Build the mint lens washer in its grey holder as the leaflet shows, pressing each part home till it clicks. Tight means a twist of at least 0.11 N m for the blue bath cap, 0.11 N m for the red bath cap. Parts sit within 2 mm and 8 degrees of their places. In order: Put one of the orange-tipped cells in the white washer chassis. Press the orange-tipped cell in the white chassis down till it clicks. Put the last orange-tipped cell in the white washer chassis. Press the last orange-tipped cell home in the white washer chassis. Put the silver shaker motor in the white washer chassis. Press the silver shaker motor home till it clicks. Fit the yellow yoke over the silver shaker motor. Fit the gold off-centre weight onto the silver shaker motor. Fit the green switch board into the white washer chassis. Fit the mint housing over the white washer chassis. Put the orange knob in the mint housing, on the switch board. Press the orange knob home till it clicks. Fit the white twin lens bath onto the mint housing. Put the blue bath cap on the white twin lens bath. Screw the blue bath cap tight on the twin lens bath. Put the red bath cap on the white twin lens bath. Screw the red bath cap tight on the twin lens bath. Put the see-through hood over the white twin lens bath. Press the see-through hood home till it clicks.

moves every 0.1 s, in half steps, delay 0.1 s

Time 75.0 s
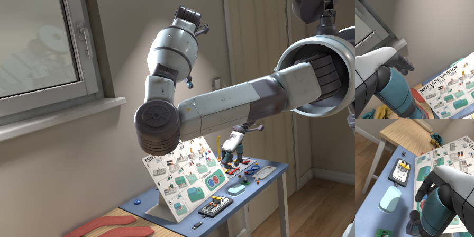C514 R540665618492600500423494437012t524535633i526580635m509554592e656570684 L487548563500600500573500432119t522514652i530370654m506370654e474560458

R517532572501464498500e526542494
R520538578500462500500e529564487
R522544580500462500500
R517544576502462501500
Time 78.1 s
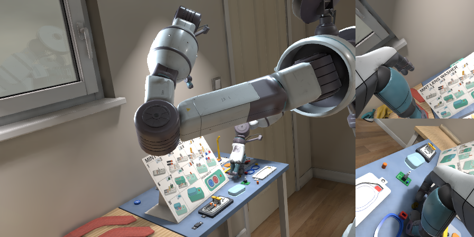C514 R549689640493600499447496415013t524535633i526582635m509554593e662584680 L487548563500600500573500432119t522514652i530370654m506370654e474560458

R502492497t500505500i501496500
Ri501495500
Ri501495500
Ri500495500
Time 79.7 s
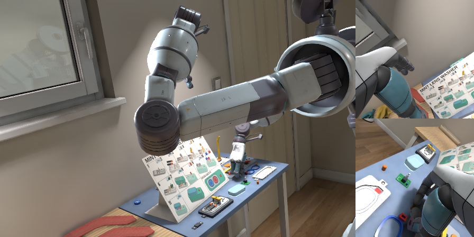C514 R549688640493600499447496415001t524541633i528571636m509554587e662583680 L487548563500600500573500432119t522514652i530370654m506370654e474560458

R498474499
R495468494t500503499i500497499m500500497
R485468477500502500500m500501497e488480506
R469472453500506500500e471482506
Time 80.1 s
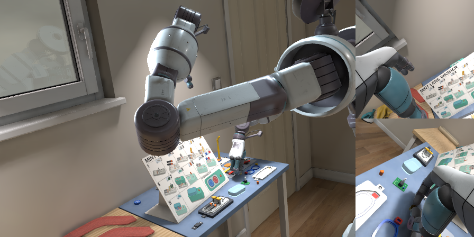C514 R548683639493600499447496415000t525542633i528569635m509554582e663581681 L487548564500600500573500432119t522514652i530370654m506370654e474560458

R453476425500508500500t500504498e449488503
R440480405500510500500e432492498
R434482396500510500500e417492495
R434482393500510500500e411492490
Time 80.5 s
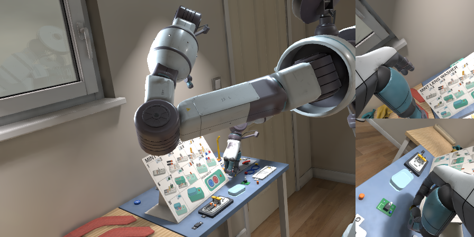C514 R538678623493600500442496419000t524543633i527569635m509555581e653578681 L487548564500600500573500432119t522514652i530370654m506370654e474560458

R434484393500510500500e409496486
R433480395499510502500e407500482
R434484393499512502500
R436484394499512502500
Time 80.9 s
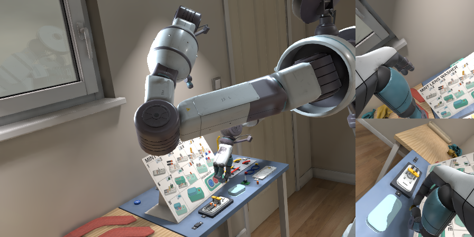C514 R524674601493600500436496423000t524543633i527569635m509555581e634577679 L487548563500600500573500432119t522514652i530370654m506370654e474560458

R437482403499510502500
R447490413500508500500
R461500435500506500500e448524470
R474508457499504502500e468520477
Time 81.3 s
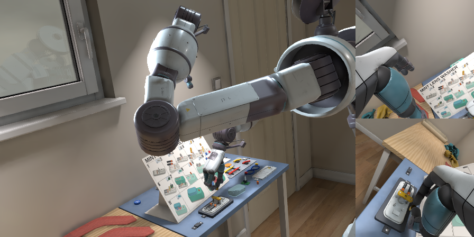C514 R512672581494600500431496428000t524543633i527569635m509555581e617582672 L487548563500600500573500432119t522514652i530370654m506370654e474560458

R487508481
hold
hold
hold
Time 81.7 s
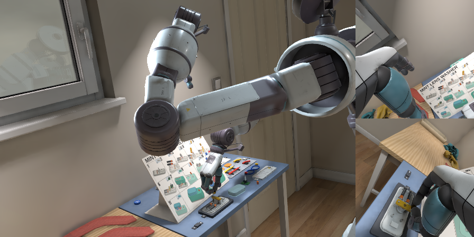C514 R510673577493600500430495428000t524543633i527569635m509555581e612585668 L487548563500600500573500432119t522514652i530370654m506370654e474560458

R507500487
R510498475
R509500477i501496498
R504502488
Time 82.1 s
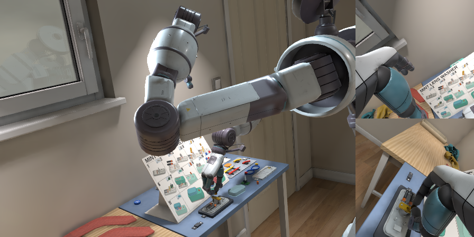C514 R511673574493600500430495429000t524543633i527569635m509555581e613586668 L487548563500600500573500432119t522514652i530370654m506370654e474560458

R504504495
R501504498500498500500
hold
hold
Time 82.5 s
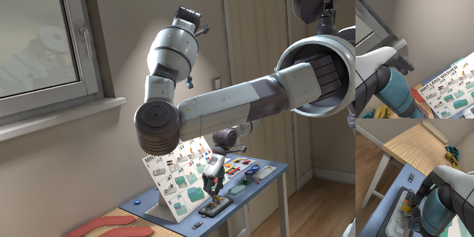C514 R511673573493600500431495428000t524543633i528569635m509555581e613587668 L487548564500600500573500432119t522514652i530370654m506370654e474560458

hold
R501500498
R501500496
hold
hold
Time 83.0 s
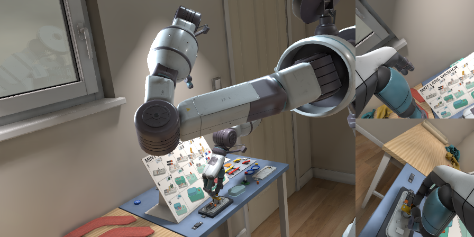C514 R512673573493600500431495428000t524543633i528569635m509555581e612587668 L487548563500600500573500432119t522514652i530370654m506370654e474560458

hold
R500502500t501505498i501494497
R500504500t501506498m500501499
R500506500m500501498
R500506500
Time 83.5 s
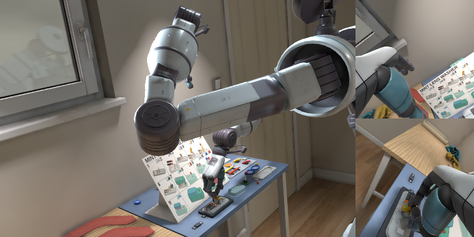C514 R511674573493600500431495428000t524542634i528569635m509556580e612587667 L487548563500600500573500432119t522514652i530370654m506370654e474560458

R500506500
R500506500
hold
hold
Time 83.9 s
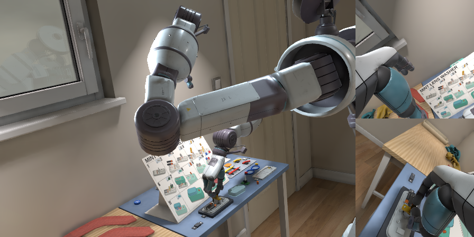C514 R511674573493600500431495428000t524542634i528569635m509556579e612588667 L487548563500600500573500432119t522514652i530370654m506370654e474560458

hold
R500502503
hold
R500500500
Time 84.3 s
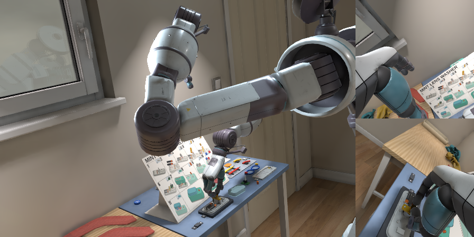C514 R511674573493600500431495428000t524543634i528569635m509556579e612588667 L487548563500600500573500432119t522514652i530370654m506370654e474560458

R502500497
hold
R498498499
hold
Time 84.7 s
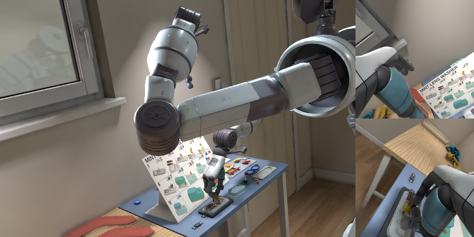C514 R512674573493600500431495428000t524542634i528568635m509556579e612588667 L487548563500600500573500432119t522514652i530370654m506370654e474560458

R497500500
R498504499
R500506500
R500506500
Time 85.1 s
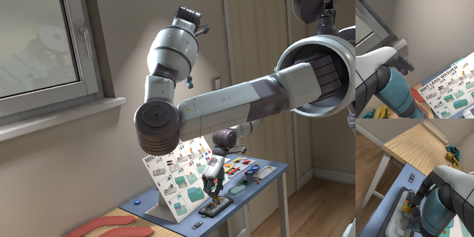C514 R511674573493600500431495428000t524542634i528568635m509556579e612588667 L487548563500600500573500432119t522514652i530370654m506370654e474560458

R500506500
R501504498
hold
R500504500
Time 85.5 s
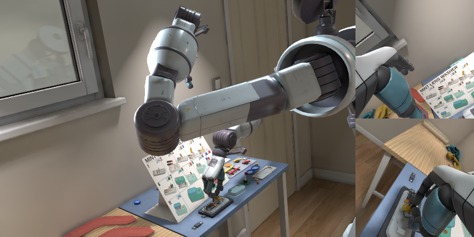C514 R511675573493600500431495428000t524543634i528569635m509556579e612588667 L487548564500600500573500432119t522514652i530370654m506370654e474560458

R500504500
R500506500
hold
R500506500
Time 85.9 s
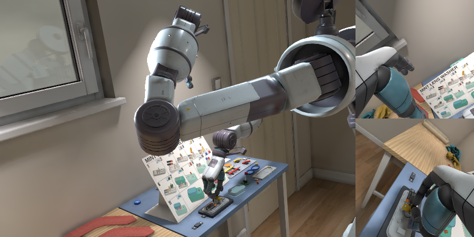C514 R511676573493600500431495428000t524543634i528569635m509556579e612589667 L487548564500600500573500432119t522514652i530370654m506370654e474560458

R500508500501500498500
hold
R500506500500500497500
hold
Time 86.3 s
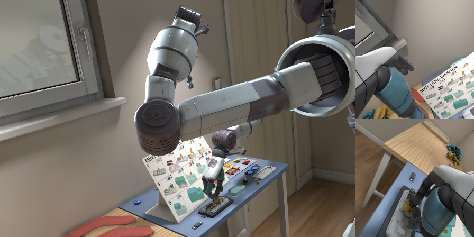C514 R511676573493600500431495428000t524543633i528569635m509556579e611588667 L487548563500600500573500432119t522514652i530370654m506370654e474560458

hold
R500500500
hold
hold
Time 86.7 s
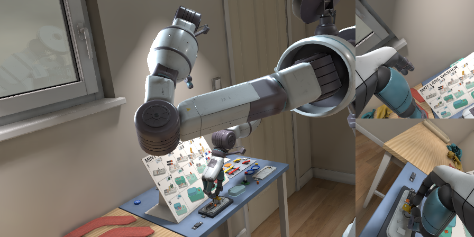C514 R511676573494600500431496428000t524543634i528569636m509556579e611588667 L487548564500600500573500432119t522514652i530370654m506370654e474560458

L500500500
hold
Rt501507497i501493497
R500504500t501509496i501492496
R500508500
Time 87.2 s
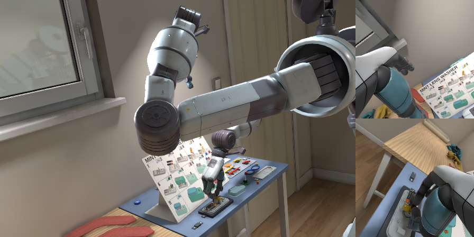C514 R511676573494600500431496428000t524543634i528569636m509556579e611588667 L487548563500600500573500432119t522514652i530370654m506370654e474560458

R500514500t502510496i502491495
R500520500i502491495
R500524500
R501526498
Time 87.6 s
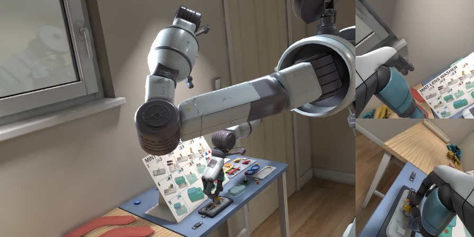C514 R511676573494600500431495428000t525542633i528568635m509556579e611589666 L487548563500600500573500432119t522514652i530370654m506370654e474560458

hold
hold
R500514500500500500500
R500506500
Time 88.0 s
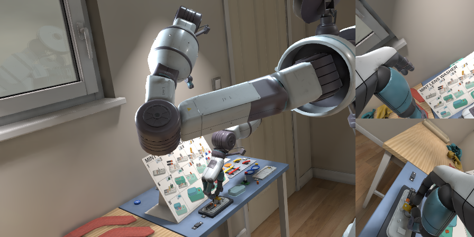C514 R511676573494600499431495428000t524542632i528568634m509556579e611589666 L487548564500600500573500432119t522514652i530370654m506370654e474560458

R500504500
R500504500t501508497i501493497
R500504500t500502499i500498499
Rt500499500i500500499
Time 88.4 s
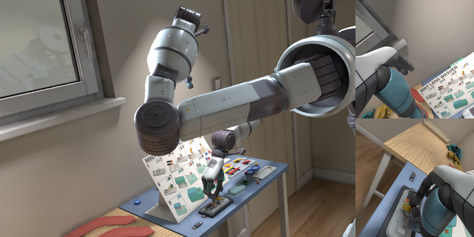C514 R511676573494600499431495428000t524542633i528568635m509556579e611589667 L487548563500600500573500432119t522514652i530370654m506370654e474560458

Ri500501500
Rt500498500
Rt500498500i500502500
Rt500498500i500502500
Ri500502500
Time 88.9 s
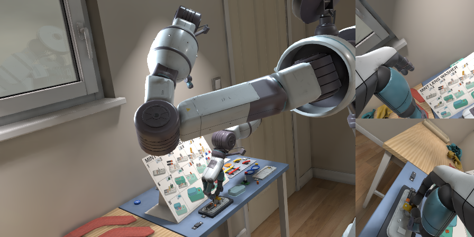C514 R511677573494600499431495428002t524540633i528569635m509556579e611589666 L487548563500600500573500432119t522514652i530370654m506370654e474560458

R500498500i499503500m500499504
R502488501500502500500t500501500i499503500m500500507
R505476506500506500500t500502500m500500507
R517478517500520500500m500500507
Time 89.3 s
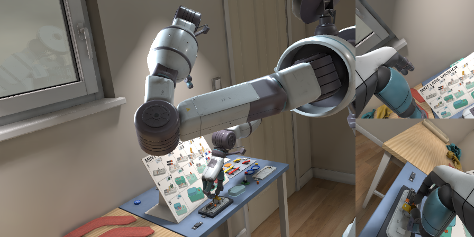C514 R511675573494600500430495429004t524540633i527573635m509555584e612589667 L487548563500600500573500432119t522514652i530370654m506370654e474560458

R533486529498534499500t500500501i499503500m500499506
R550496543498546499500t500495500i499506500m500499505
R557496554500556500500i499506500m500499503
R562498557500562500500t500496500
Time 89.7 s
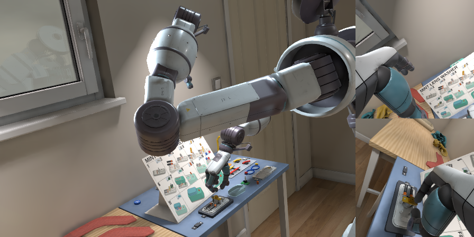C514 R518672580495600500414495449007t524539633i526578635m509554591e624594670 L487548563500600500573500432119t522514652i530370654m506370654e474560458

R561498559500564500500
R560498560500562500500m499500501e595544495
R559498562500562500500e585536492
R558498564500562500500e577530492
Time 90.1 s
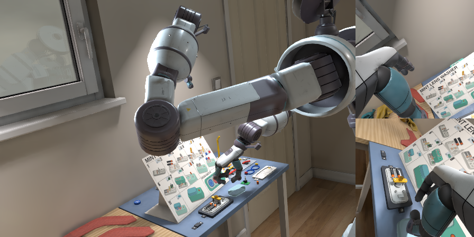C514 R531671593495600501401495491011t524536633i526580635m508554593e646605669 L487548563500600500573500432119t522514652i530370654m506370654e474560458

R559498565500562500500e570528489
R561500566501560498500e564522490
R561504566501560498500e558520488
R563508567501558498500e557518486
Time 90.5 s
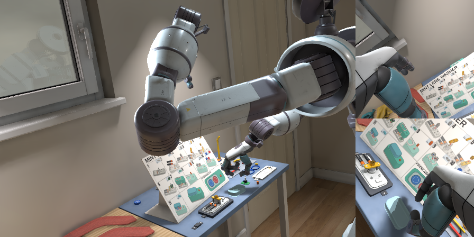C514 R543670606496600502406495534011t524536633i526580635m508554593e661611668 L487548564500600500573500432119t522514652i530370654m506370654e474560458

R562512564501558498500e552516486
R560518560501554498500e547512487
R553518553503546500500e538512488
R541522542501536498500e529512491
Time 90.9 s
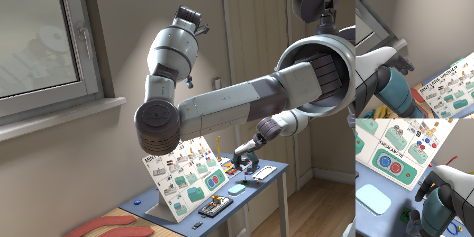C514 R555672620496600503427495568011t524536633i526580635m508554593e673613665 L487548563500600500573500432119t522514652i530370654m506370654e474560457

R527520527501524498500e516510492
R512514514501512498500e506506495
Re500502497
hold
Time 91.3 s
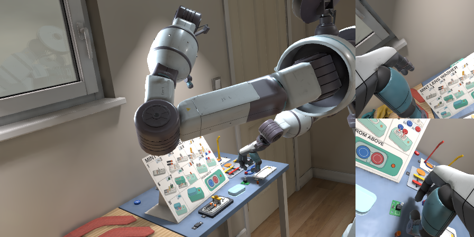C514 R560675625497600503438495578011t524536633i526580635m508554593e678615664 L487548564500600500573500432119t522514652i530370654m506370654e474560458

hold
hold
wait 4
R491504496500502500500
R481506492
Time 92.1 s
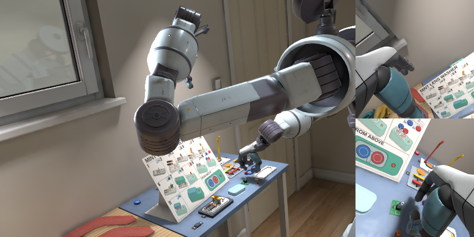C514 R560676625497600504438495578011t524536633i526580635m508554593e677615664 L487548564500600500573500432119t522514652i530370654m506370654e474560458

R473512486500504500500
R471518486
R479528488500502500500
R491532496e489512492
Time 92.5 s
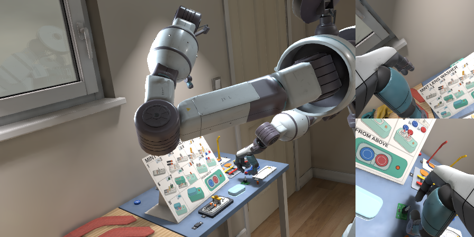C514 R555678622497600504439495579011t524536633i526580635m508554593e672619661 L487548563500600500573500432119t522514652i530370654m506370654e474560458

R498534499e496508495
R500530500e501508496
R500522500e502506494
R500512500e502504497
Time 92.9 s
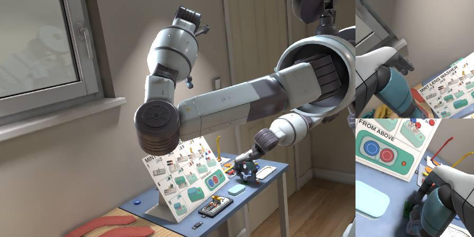C514 R554685622497600504440495580011t524536633i526580635m508554593e670621660 L487548564500600500573500432119t522514652i530370654m506370654e474560458

Re501500498
hold
hold
hold
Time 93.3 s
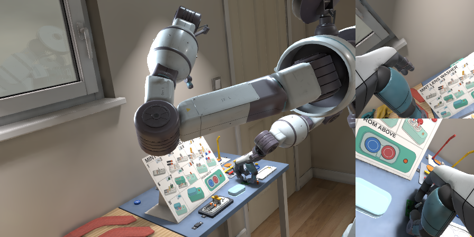C514 R554686622497600504440495580011t524536633i526580635m508554593e671622659 L487548563500600500573500432119t522514652i530370654m506370654e474560458

R500502500t500502500i500499500
Rt500505500i500496500
hold
Ri500495500
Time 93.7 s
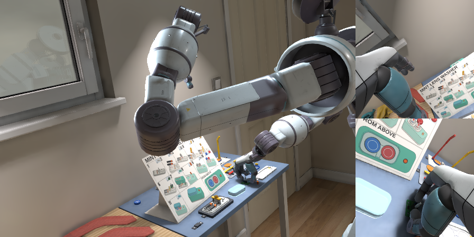C514 R554686622497600504440495580007t524539633i526578635m508554593e671622659 L487548564500600500573500432119t522514652i530370654m506370654e474560458

Rt500502500i500495500
Rt500502500i501495500
Rt500503500i501495500
Rt500503500i501495500
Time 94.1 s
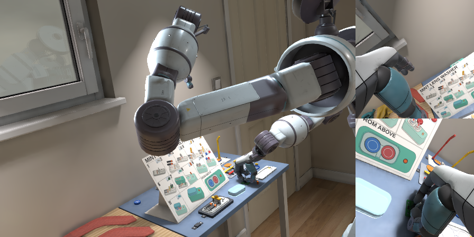C514 R554686622497600504440495580001t524542633i527573635m508554593e671622659 L487548563500600500573500432119t522514652i530370654m506370654e474560458

Rt500504500i500495500
Rt500500499i500499499
Rt500502498i500498498m500500498
Rt501505497i501495497m501499496
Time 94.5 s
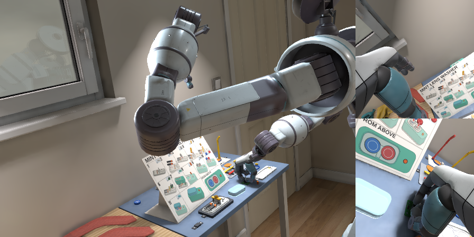C514 R554686622497600504440495580000t524543633i527570636m508554593e671622659 L487548563500600500573500432119t522514652i530370654m506370654e474560458

Ri501495497
Rt501506497i501494497m500500496
R500498500m500500496
R500492500m500500496
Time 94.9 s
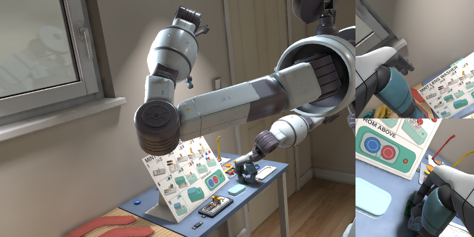C514 R554686622497600504440495580000t524543633i527570635m509553589e671622659 L487548564500600500573500432119t522514652i530370654m506370654e474560458

R500484500t501506498m500500496
R498474499
R495466494m500500496
R480464473e464504499
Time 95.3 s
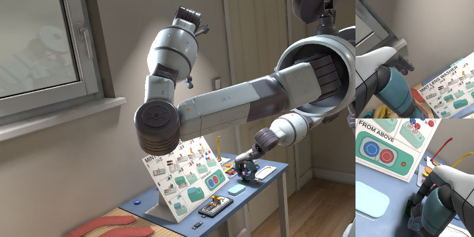C514 R554682622497600504440495580000t524543633i527570635m509554583e671621660 L487548564500600500573500432119t522514652i530370654m506370654e474560458

R460468449e437518489
R440472422500496500500m500501498e407534472
R425474406501496498500e389540459
R419474400501496498500e379540450
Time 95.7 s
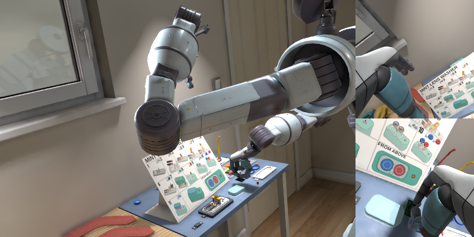C514 R545676610497600503439495579000t524543633i527570635m509554580e659624658 L487548564500600500573500432119t522514652i530370654m506370654e474560458

R419472400500496500500m500502499e379534445
R427480406500496500500e391528446
R435482419502496501500e406520449
R452492441e433512459
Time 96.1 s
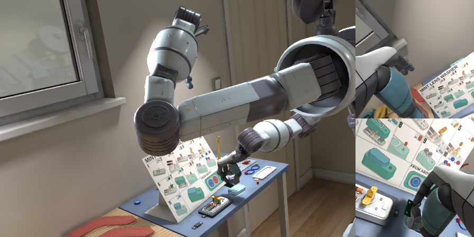C514 R529671590497600504437495577000t524543633i527570635m509556579e635632647 L487548563500600500573500432119t522514652i530370654m506370654e474560458

R472506460500498500500
R487510481
R496504495
hold
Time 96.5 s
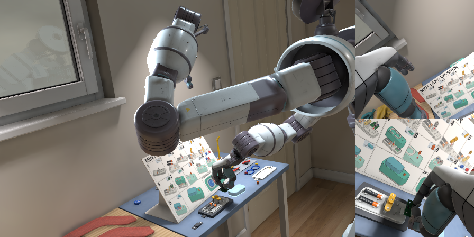C514 R523671583497600504436495577000t524543633i527570635m509556579e625634640 L487548563500600500573500432119t522514652i530370654m506370654e474560458

hold
R489504495493496503500
R478508489489492502500
R480516490492492501500
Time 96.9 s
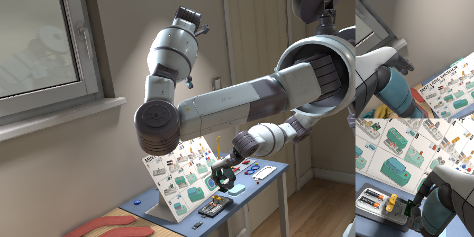C514 R523671582496600503435495576000t524543633i527570635m509556579e625634640 L487548564500600500573500432119t522514652i530370654m506370654e474560458

R487524493494494501500
R495530496
R500528500499500502500e507504500
R502518501
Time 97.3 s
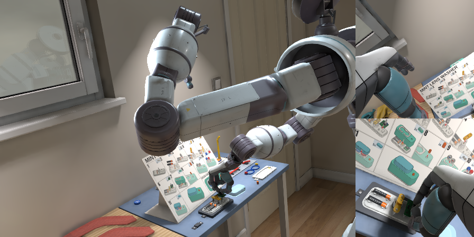C514 R519677581496600498432499573000t524543633i527570635m509556579e626635639 L487548564500600500573500432119t522514652i530370654m506370654e474560458

R500510500
R499504502
R499504502
R499504504
